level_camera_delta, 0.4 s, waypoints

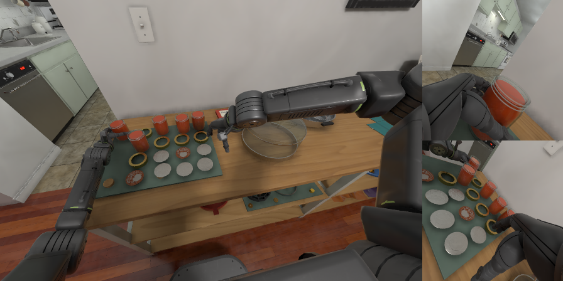R 24 358 352, 0 100 0, -59 0 80, 81, tips 12 -10 103, 20 89 104, 5 89 105, -8 34 55, -18 33 50. L -455 462 529, 35 29 89, 93 0 -36, 81, tips 12 11 103, 18 -89 104, 3 -90 106, -11 -90 102, -24 -88 86. Base. Head -11 45. Camera 1281, 0 71 71, 100 0 0

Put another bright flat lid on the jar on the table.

R500500500t500500500i500500500l501500499 L501501502500500500500t500498501i500505501m500502499r500503500l500501501 B500500500
